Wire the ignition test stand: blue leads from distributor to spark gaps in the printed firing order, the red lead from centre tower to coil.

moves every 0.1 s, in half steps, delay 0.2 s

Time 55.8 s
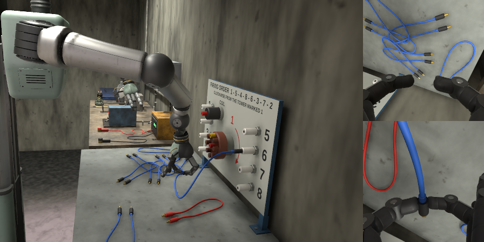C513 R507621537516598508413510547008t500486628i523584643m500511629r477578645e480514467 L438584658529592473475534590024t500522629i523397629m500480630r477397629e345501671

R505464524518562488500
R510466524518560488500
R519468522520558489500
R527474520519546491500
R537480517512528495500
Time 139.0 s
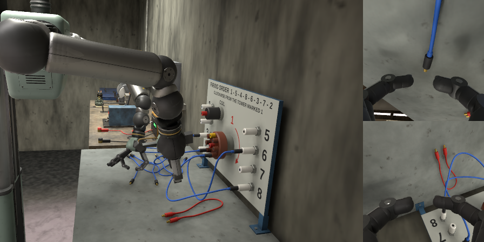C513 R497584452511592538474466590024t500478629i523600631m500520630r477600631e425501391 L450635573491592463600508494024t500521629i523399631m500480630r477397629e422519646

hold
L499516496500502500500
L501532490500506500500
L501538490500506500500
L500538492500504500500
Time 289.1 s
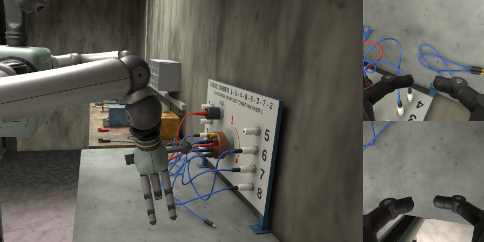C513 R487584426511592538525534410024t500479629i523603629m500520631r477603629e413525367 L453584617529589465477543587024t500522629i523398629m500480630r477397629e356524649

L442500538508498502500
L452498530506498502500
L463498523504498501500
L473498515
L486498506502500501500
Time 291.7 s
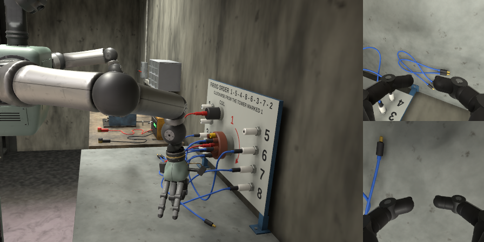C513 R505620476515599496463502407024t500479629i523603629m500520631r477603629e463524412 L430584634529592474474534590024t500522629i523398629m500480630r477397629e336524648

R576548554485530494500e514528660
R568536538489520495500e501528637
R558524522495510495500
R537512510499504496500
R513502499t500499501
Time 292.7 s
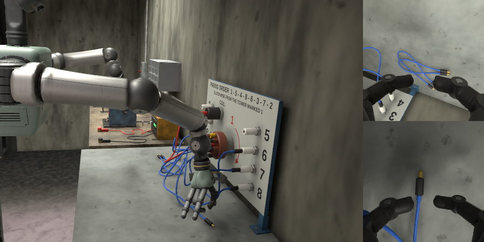C513 R528634492517596477438492422024t500478629i523603629m500520631r477603629e470532461 L430584634529592474474534590024t500522629i523398629m500480630r477397629e336525648

hold
hold
hold
hold
R501508498500506500500
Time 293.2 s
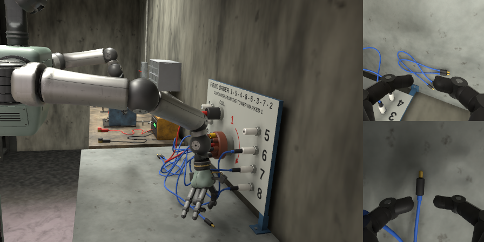C513 R528634492517596477437492422024t500478629i523603629m500520631r477603629e470532461 L430584634529592473474534590024t500522629i523398629m500480630r477397629e336525648

R502520499500514500500t500499500
R505530497498520499500
R507534498498520499500
R502536499500514500500
R499530496500508500500t500500499
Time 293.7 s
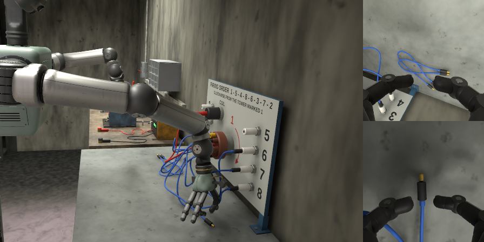C513 R530639492515596475429492430025t500478629i523603629m500520631r477603629e469536466 L430584634529592474474534590024t500522629i523398629m500480630r477397629e336525648

R497528495
R497526497
R497516497
R495506496498500501500t500501500
hold
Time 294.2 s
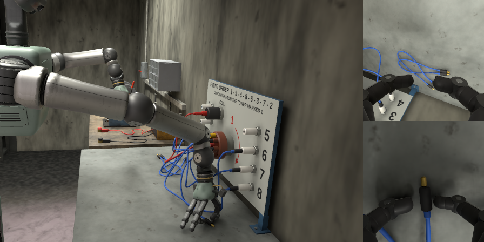C513 R530647493514596475425493434025t500478628i523603629m500520631r477603629e466544473 L430584634529592474474534590024t500522629i523398629m500480630r477397629e336525648

hold
Rt500502501m500498500
Rt500505501m500495500
hold
Rt500504500m500495500
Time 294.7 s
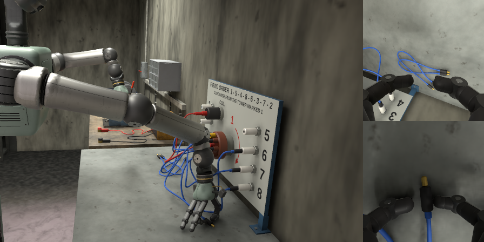C513 R530647493514596474425493434023t500479629i523603629m500519630r477603629e466545474 L430584634529592473474534590024t500522629i523398629m500480630r477397629e336525648

Rt500504500m500495500
Rm500495500
Rt500504499m500498500
Rt500506496i500497503m500489494r500498502
Rt500513491i500494505m500478485r500494505
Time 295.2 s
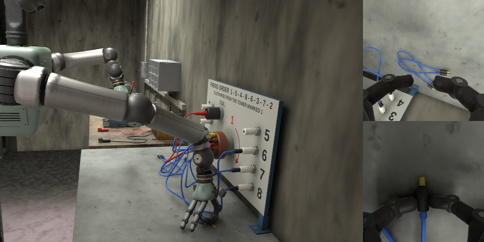C513 R530647493514596474425493434012t500484630i523603629m500513631r477603629e466545474 L430584634529592473474534590024t500522629i523398629m500480630r477397629e336525648

Rt500518487i500494505m500471477
Ri500494505r500494505
Rt500518488i500494505m500472479r500494505
Ri500493505r500494505
Ri500493505r500493505
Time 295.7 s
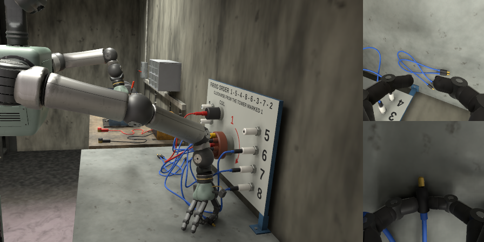C513 R530647493514596474425493434008t500486628i523596634m500511630r477597634e466545474 L430584634529592473474534590024t500522629i523398629m500480630r477397629e336525648

Ri500493504
R496496493i500493504r500494504
R494470492r500494504
R492446485i500494503r500493504
R481448464506494502500r500494503
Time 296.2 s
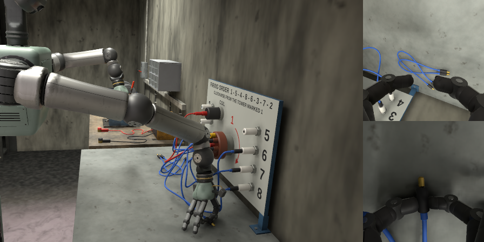C513 R530646492514595474425492434008t500486628i523586641m500511630r477592638e466544474 L430584634529592473474534590024t500522629i523398629m500480630r477397629e336525648

R470462442512488503500i500496502r500495503e522470367
R467468431514486502500i500496502r500494503
R463464423518480501500
R457454415525472501500
R462436427534462499500r500497501e454472323
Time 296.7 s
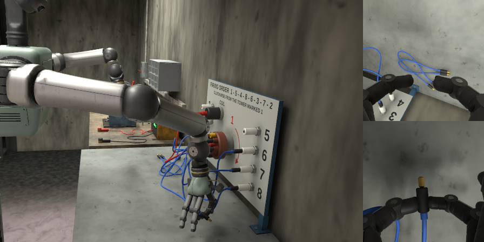C513 R524635480515597482432497427008t500486628i523579645m500511630r477582643e471534446 L430584634529592473474534590024t500522629i523398629m500480630r477397629e336525648

R475412449539454494500
R491394473540454492500
R505384497536458491500
R515380514533460486500
R517384521531462484500
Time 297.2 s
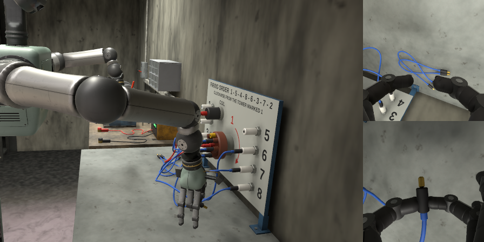C513 R518614467519596520464526410008t500486628i523578645m500511630r477578645e458525402 L430584634530592474474534590024t500522629i523398629m500480630r477397629e336524648

R516386523532464482500
R517386521530466481500
R517386521529470479500
R520386524527472478500
R527400537521478483500e509476513
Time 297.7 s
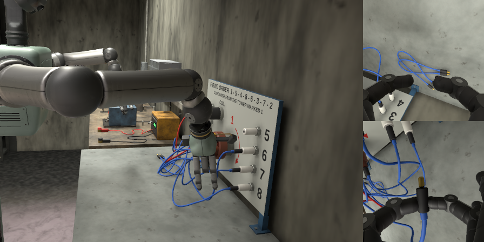C513 R523582474521582553502554416008t500486628i523578645m500511630r477578645e449520390 L430584634529592473474534590024t500522629i523398629m500480630r477397629e336524648

R541412555516486488500
R553450571508494494500
R563496580
R557526572
R541534553
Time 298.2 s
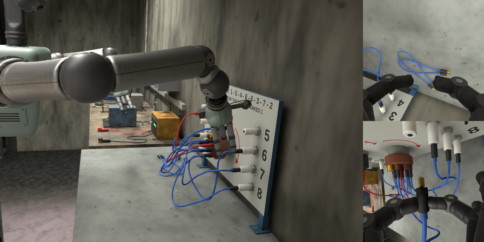C513 R534561489521571567520564426008t500486628i523578645m500511630r477578645e453514396 L430584634529592474474534590024t500522629i523398629m500480630r477397629e337525648

R523524529
hold
R497500495
hold
hold
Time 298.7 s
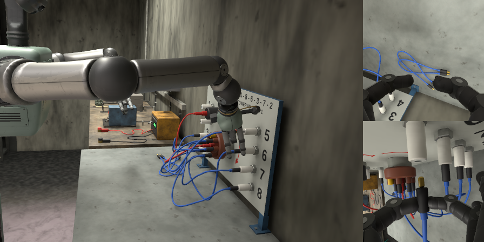C513 R543566500522571567520564426008t500486628i523578645m500511630r477578645e462515410 L430584634529592474474534590024t500522629i523398629m500480630r477397629e336525648

hold
hold
R499498498
hold
hold
R499498498
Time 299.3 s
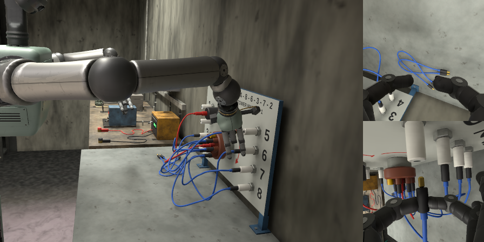C513 R543567500522571567520564426008t500486628i523578645m500511630r477578645e462515410 L430584634529592473474534590024t500522629i523398629m500480630r477397629e336525648

hold
R500498500
R509496505501500498500
R516496509
R519498507
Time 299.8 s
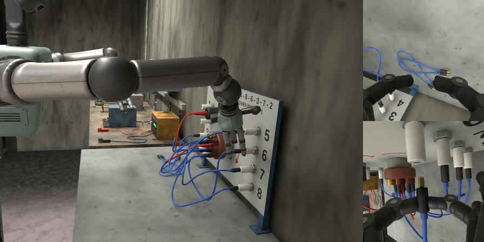C513 R544567500522571567520564426008t500486628i523578645m500511630r477578645e462515410 L430584634529592474474534590024t500522629i523398629m500480630r477397629e336525648

R517498505
R517498505
R516498502
hold
hold
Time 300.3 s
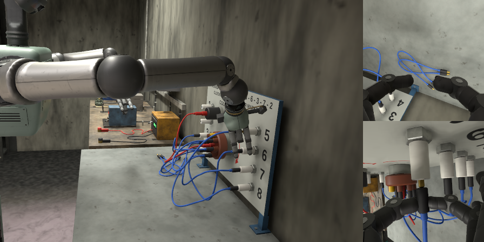C513 R549566502522571567521564426008t500486628i523578645m500511630r477578645e464515416 L430584634529592474474534590024t500522629i523398629m500480630r477397629e336525648

R502498499
hold
R504498499
R508500502
R512500503
